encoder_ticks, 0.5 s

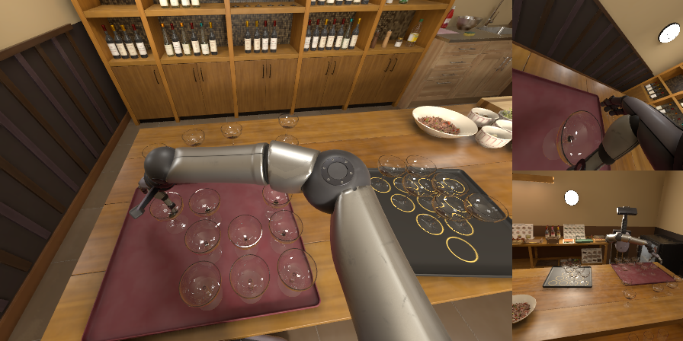R joints 111 -12 78 80 -87 -46 33, 400 303 1062, 0 0 -100, 45 89 0, 81, tips 12 -19 98, 18 97 99, 3 97 101, -10 98 97. Torso joints 824. Base. Camera 131 10 1498, 68 9 -72, 13 -99 0
3306,1916,2936,2954,1064,1526,2426,81,12,-19,98,18,97,99,3,97,101,-10,98,97,824,0,0,2048

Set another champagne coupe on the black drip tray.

3285,1906,2892,2963,1031,1569,2459,81,12,-19,98,18,97,99,3,97,101,-10,98,98,824,0,0,2048
